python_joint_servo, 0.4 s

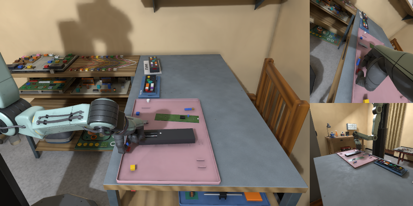R joints 31 -1 109 39 -102 -76, 450 -71 824, 1 2 -100, 56 83 2, 6, tips 22 38 129, 24 74 131, 8 52 89, -14 48 79. Torso joints 675. Camera 433 -659 1359, 17 84 -52, 98 -22 -3
arm.servo_j([0.536, -0.019, 1.904, 0.679, -1.780, -1.326])
arm.gripper.move(0.006)
arm.move_thumb(0.022, 0.038, 0.129)
arm.move_index(0.024, 0.074, 0.131)
arm.move_middle(0.008, 0.052, 0.089)
arm.move_ring(-0.014, 0.048, 0.079)
torso.move(0.675)

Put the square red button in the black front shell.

arm.servo_j([0.536, -0.026, 1.877, 0.674, -1.753, -1.348])
arm.move_index(0.023, 0.074, 0.131)
arm.move_middle(0.008, 0.053, 0.089)
